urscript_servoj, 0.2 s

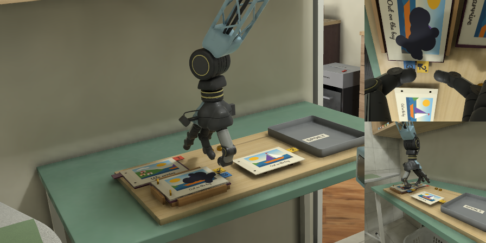R joints -53 35 -5 107 4 38 26, 476 488 66, 0 0 -100, 94 35 0, 32, tips 0 -29 158, 30 125 157, 0 27 160, -30 125 156. Torso joints 475. Camera -702 654 574, 95 -6 -31, -10 -99 -9
servoj([-0.9281, 0.6137, -0.0817, 1.8642, 0.0734, 0.6648, 0.4459])
rq_move(201)
set_thumb([0.000, -0.029, 0.158])
set_index([0.030, 0.125, 0.157])
set_middle([0.000, 0.027, 0.160])
set_ring([-0.030, 0.125, 0.156])
set_torso([0.475])

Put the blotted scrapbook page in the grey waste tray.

servoj([-0.9283, 0.6172, -0.0798, 1.8697, 0.0746, 0.6646, 0.4464])
set_ring([-0.030, 0.125, 0.157])
